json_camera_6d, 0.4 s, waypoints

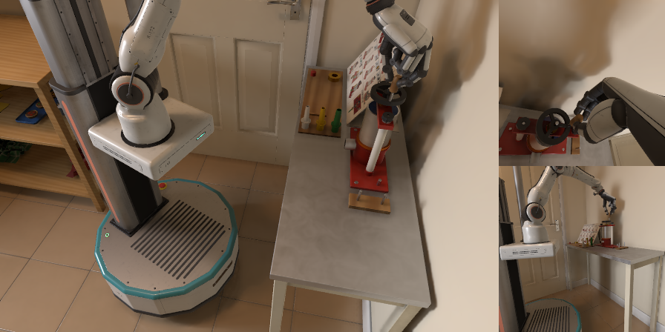R 394 -237 941, 4 69 72, 84 37 -40, 12, tips 22 49 176, 34 84 179, 9 81 177, -14 60 81, -31 58 74. Base. Camera 1594, -1 -70 -71
{"arm": {"position": [0.394, -0.237, 0.941], "rotation": [0.537, -0.624, 0.568, 0.843, 0.365, -0.396], "gripper": 0.012, "thumb": [0.022, 0.049, 0.176], "index": [0.034, 0.084, 0.179], "middle": [0.009, 0.081, 0.177], "ring": [-0.014, 0.060, 0.081], "little": [-0.031, 0.058, 0.074]}, "base": [0.000, 0.000, 0.000]}

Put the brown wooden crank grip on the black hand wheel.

{"arm": {"position": [0.393, -0.231, 0.946], "rotation": [0.535, -0.623, 0.571, 0.844, 0.367, -0.391], "gripper": 0.000, "thumb": [0.023, 0.052, 0.175], "index": [0.033, 0.078, 0.177], "middle": [0.009, 0.081, 0.178], "ring": [-0.014, 0.059, 0.083], "little": [-0.030, 0.058, 0.075]}, "base": [0.000, 0.000, -0.001]}
